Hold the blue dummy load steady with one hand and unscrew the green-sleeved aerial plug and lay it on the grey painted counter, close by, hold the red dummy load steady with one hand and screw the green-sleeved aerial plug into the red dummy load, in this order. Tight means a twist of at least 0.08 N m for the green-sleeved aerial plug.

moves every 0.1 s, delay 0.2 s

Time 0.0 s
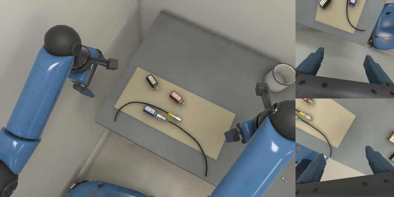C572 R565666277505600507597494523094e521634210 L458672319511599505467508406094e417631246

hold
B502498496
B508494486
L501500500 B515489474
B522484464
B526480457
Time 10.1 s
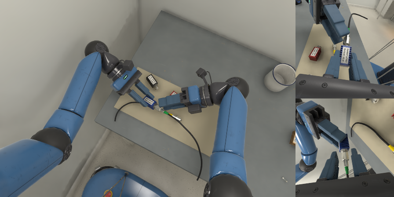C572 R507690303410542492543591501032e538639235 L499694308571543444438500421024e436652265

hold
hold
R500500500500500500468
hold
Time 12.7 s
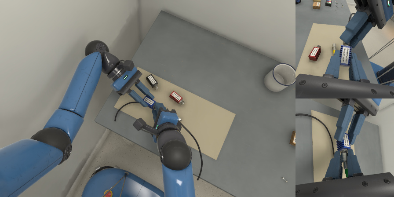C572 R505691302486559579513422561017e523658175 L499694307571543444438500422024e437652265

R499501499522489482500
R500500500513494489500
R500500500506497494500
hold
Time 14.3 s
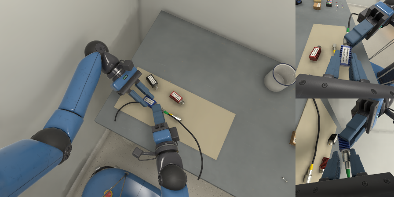C572 R505691302484530594477406526026e524658169 L499694308571543444438500421024e436652265

R501499501475512520500
R501499500469514524500
R500500500465516527500
R500500500463517529500
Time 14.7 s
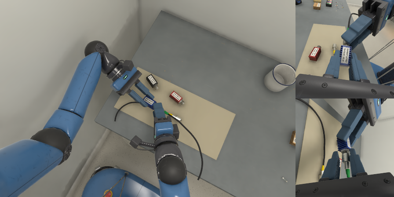C572 R505691302486558580510420559026e523658176 L499694308571543444438500421024e436652265

R500500500462517530500
R500500500461517530500
R499499500461517530500
R500499500462517530500
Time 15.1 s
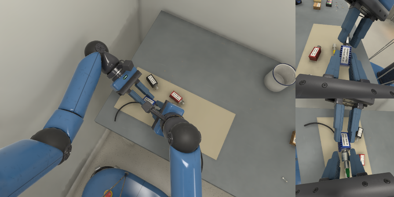C572 R505691302467586539558486580026e523657198 L498694308571543444438500421024e436652265

R500499500462517531500
R500500500462517531500
R501499500462517530500
R501499500464517528500
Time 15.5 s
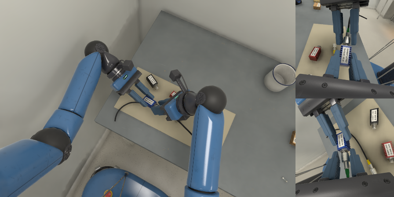C572 R505692302433574504565556551026e529650219 L499694308571543444438500421024e436652265

R500499500467515525500
R500499500475511519500
R500499500484508513500
R500500499493504506500
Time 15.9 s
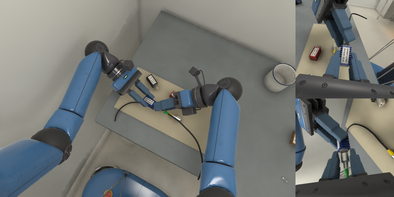C572 R505691303413548492548587509026e536641233 L499694308571543444438500421024e436652265

hold
R500500500500500500500
hold
hold
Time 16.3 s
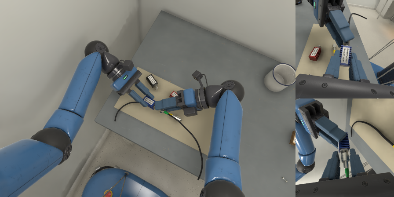C572 R505691302410543492543590501026e538640234 L499694308571543444438500421024e436652265

R500500499500500499474
R499500499
hold
hold
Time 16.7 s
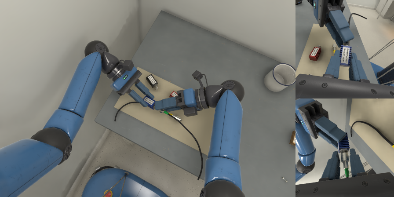C572 R505691302410543492543590501019e537640234 L499694308571543444438500421024e436652265

hold
hold
R500500500501499500500
R500500500506497496500
R500500500512495491500
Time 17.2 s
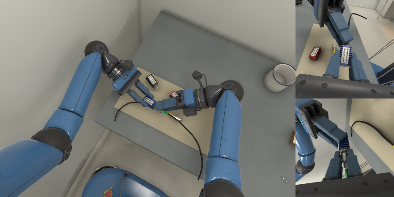C572 R505691303410543492543590502017e538640234 L499694308571543444438500421024e436652265

R500500499521490483500
R500500499530486477500
R499500499535484473500
R499500499537483471500
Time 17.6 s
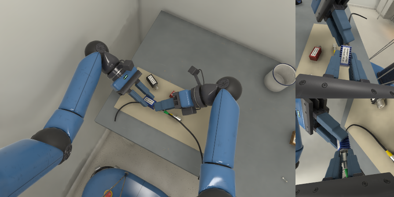C572 R505691303428570500563565541017e532646226 L499694308571543444438500421024e436652265

R500500499538482471500
R500500499538482471500
R500501499537482471500
R500501499537482470500
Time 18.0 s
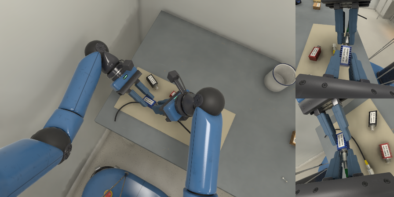C572 R505691302461586532562499578017e525654208 L498694308571543444438500422024e437652265

R500500499537482470500
R499500500537482470500
R499501500537482471500
R499501499535483472500
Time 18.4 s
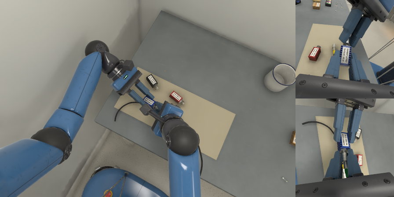C572 R505691302483572567530439573017e522658184 L498694308571543444438500422024e437652265

R499501499531485475500
R499501499527487479500
R499501499521489483500
R499501500513493489500
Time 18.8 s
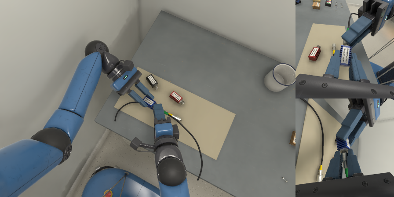C572 R505691302485534593483407532017e524658170 L498694307570543444438500422024e437652265

R499501500506497495500
R500501500502499498500
hold
L500500501500499500500
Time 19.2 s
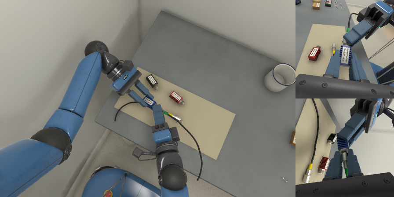C572 R505691302484527595474406522017e524658169 L498694307571542443438500422024e437652265

hold
R500501499500500501510
R500501499500500501509
hold
